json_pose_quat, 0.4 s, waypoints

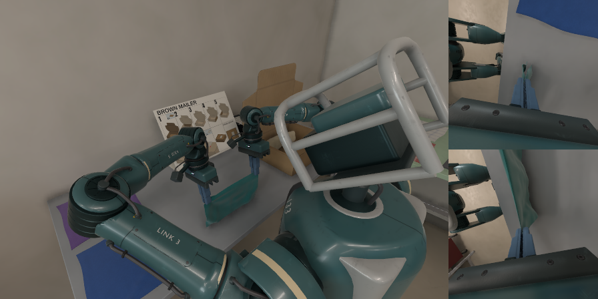R 378 -131 127, -18 3 -98, 98 -1 -18, 2. L 384 91 128, -18 -3 -98, 98 -1 -18, 2. Base. Camera -52 391 624, 65 -56 -52, -66 -75 -2
{"right": {"position": [0.378, -0.131, 0.127], "rotation": [0.076, -0.709, -0.699, 0.054], "gripper": 0.002}, "left": {"position": [0.384, 0.091, 0.128], "rotation": [0.052, -0.706, -0.702, 0.076], "gripper": 0.002}, "base": [0.000, 0.000, 0.000]}

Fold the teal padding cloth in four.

{"right": {"position": [0.381, -0.131, 0.130], "rotation": [0.050, -0.710, -0.702, 0.028]}, "left": {"position": [0.386, 0.091, 0.131], "rotation": [0.030, -0.707, -0.704, 0.051]}}
